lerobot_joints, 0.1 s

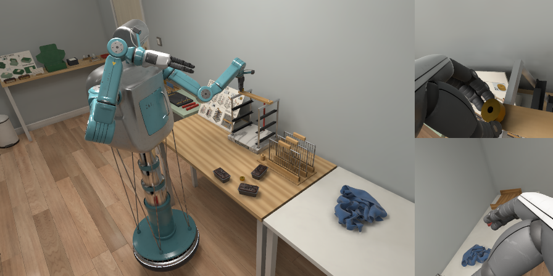R joints 85 52 -22 121 76 -93 103, 419 -197 1549, 35 80 -49, 92 -39 1, 96, tips 15 -12 123, 21 106 124, 4 106 125. L joints 48 7 49 87 -62 -94 43, 378 610 1129, 1 0 -100, 36 -93 0, 24, tips 13 -27 124, 24 -67 125, 6 -66 125. Torso joints 494. Base. Camera 952 -1102 1871, -38 76 -52, 91 40 -8
{"right_j1.pos": 84.6, "right_j2.pos": 51.6, "right_j3.pos": -21.7, "right_j4.pos": 121.5, "right_j5.pos": 76.5, "right_j6.pos": -92.9, "right_j7.pos": 103.2, "right_grip.pos": 100, "right_thumb_x.pos": 15.0, "right_thumb_y.pos": -12.0, "right_thumb_z.pos": 123.1, "right_index_x.pos": 21.2, "right_index_y.pos": 105.6, "right_index_z.pos": 124.3, "right_middle_x.pos": 4.0, "right_middle_y.pos": 106.3, "right_middle_z.pos": 125.3, "left_j1.pos": 48.2, "left_j2.pos": 6.6, "left_j3.pos": 48.6, "left_j4.pos": 86.7, "left_j5.pos": -62.2, "left_j6.pos": -94.0, "left_j7.pos": 42.9, "left_grip.pos": 25, "left_thumb_x.pos": 13.1, "left_thumb_y.pos": -27.3, "left_thumb_z.pos": 123.8, "left_index_x.pos": 23.8, "left_index_y.pos": -66.9, "left_index_z.pos": 124.6, "left_middle_x.pos": 6.3, "left_middle_y.pos": -65.8, "left_middle_z.pos": 124.7, "t1.pos": 494.1, "forward.pos": 0.0, "left.pos": 0.0, "turn_left.pos": 0.0}

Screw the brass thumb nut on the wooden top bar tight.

{"right_j1.pos": 84.6, "right_j2.pos": 51.6, "right_j3.pos": -21.7, "right_j4.pos": 121.5, "right_j5.pos": 76.5, "right_j6.pos": -92.9, "right_j7.pos": 103.2, "right_grip.pos": 100, "right_thumb_x.pos": 15.0, "right_thumb_y.pos": -12.0, "right_thumb_z.pos": 123.1, "right_index_x.pos": 21.2, "right_index_y.pos": 105.6, "right_index_z.pos": 124.3, "right_middle_x.pos": 4.0, "right_middle_y.pos": 106.3, "right_middle_z.pos": 125.3, "left_j1.pos": 42.5, "left_j2.pos": 6.0, "left_j3.pos": 50.1, "left_j4.pos": 97.3, "left_j5.pos": -46.3, "left_j6.pos": -89.5, "left_j7.pos": 18.4, "left_grip.pos": 7, "left_thumb_x.pos": 16.1, "left_thumb_y.pos": -36.4, "left_thumb_z.pos": 121.8, "left_index_x.pos": 23.0, "left_index_y.pos": -64.6, "left_index_z.pos": 124.3, "left_middle_x.pos": 6.3, "left_middle_y.pos": -63.0, "left_middle_z.pos": 123.1, "t1.pos": 494.0, "forward.pos": 0.2, "left.pos": -0.1, "turn_left.pos": 0.0}
